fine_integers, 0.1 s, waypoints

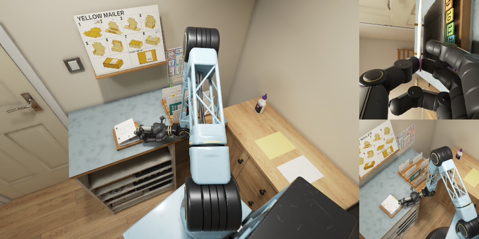R 622 -42 84, 67 71 -23, -8 -24 -97, 0, tips 0 -10 174, 30 19 178, 0 10 175, -30 -25 119. Camera 1 154 906, 51 -41 -76, -63 -78 0
62156,-4223,8405,-17476,5953,-6075,0,0,-972,17412,3034,1870,17822,0,1003,17528,-3035,-2506,11900

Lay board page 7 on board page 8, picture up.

62126,-3944,7605,-17887,5938,-6136,0,0,521,16639,3034,1842,17811,0,-905,16544,-3034,-2536,11948
